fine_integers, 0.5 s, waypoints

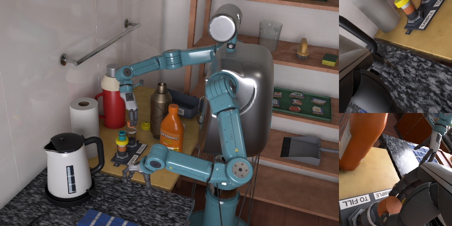R 457 80 948, 0 0 -100, -53 85 0, 31, tips 15 23 124, 21 69 125, 4 69 125. L 310 429 882, 0 0 -100, -90 43 0, 96, tips 15 12 123, 21 -106 124, 4 -106 125. Base. Camera -45 1546 1849, 19 -86 -48, -97 -25 5
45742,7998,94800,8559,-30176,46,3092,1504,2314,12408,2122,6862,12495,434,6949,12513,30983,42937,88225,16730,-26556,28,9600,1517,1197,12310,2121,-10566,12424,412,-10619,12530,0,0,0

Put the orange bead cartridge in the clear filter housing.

45844,8006,93758,8623,-30220,78,1640,1504,3315,12208,2091,6371,12397,471,6366,12341,30975,42940,88223,16741,-26568,66,9600,1516,1197,12310,2121,-10565,12424,412,-10619,12530,-5,0,1
